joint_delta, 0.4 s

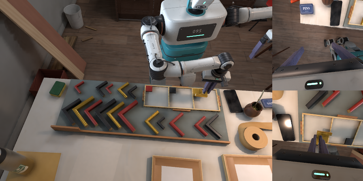R joints 91 7 -82 94 -89 98 -77, 397 35 84, 0 0 -100, -28 -96 0, 12. L joints 136 83 -101 124 116 -115 46, 291 365 212, 0 0 -100, 0 -100 0, 128. Torso joints 370. Base. Camera 871 -448 975, -52 8 -85, 16 99 -1

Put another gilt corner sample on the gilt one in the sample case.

R497495496503496496480497 L500501500500500500500500
